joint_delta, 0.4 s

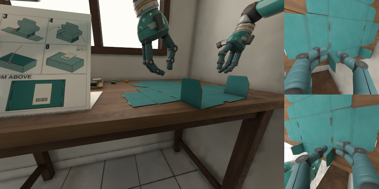R joints 126 106 -100 75 -49 89 -101, 479 -498 101, 2 42 -91, 8 -90 -42, 20, tips 0 -19 146, 12 18 147, -12 18 146. L joints 120 24 -61 89 -95 79 4, 456 -195 101, 6 -42 -91, 4 -91 42, 20, tips 0 19 145, 12 -18 146, -12 -18 146. Torso joints 335. Base. Head -18 16. Camera 178 -29 103, 91 -30 -28, -31 -95 0

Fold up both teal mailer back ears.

R493353455315497436432499t500500500i500500499m500500500 L522487460342483524356501t500500500i500499501m500500500 B500500500
